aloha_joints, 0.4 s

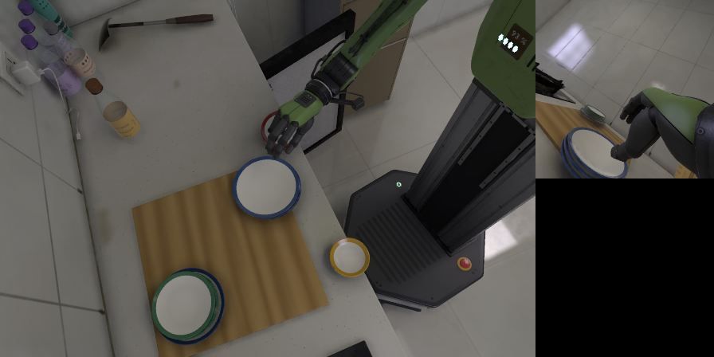R joints -37 30 111 15 24, 379 -226 523, 72 22 -66, 63 19 75, 50, tips 15 10 125, 24 75 126, 7 75 126, -10 40 67. Torso joints 799. Base. Camera 535 151 1254, -12 -41 -90, -86 49 -11
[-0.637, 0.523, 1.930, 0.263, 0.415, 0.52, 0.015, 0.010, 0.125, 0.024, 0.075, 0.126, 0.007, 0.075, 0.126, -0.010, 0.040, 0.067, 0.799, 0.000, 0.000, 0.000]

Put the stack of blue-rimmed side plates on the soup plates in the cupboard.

[-0.660, 0.509, 1.720, 0.628, 0.393, 0.34, 0.015, 0.022, 0.124, 0.024, 0.065, 0.125, 0.007, 0.067, 0.125, -0.010, 0.040, 0.066, 0.799, 0.000, 0.000, 0.000]
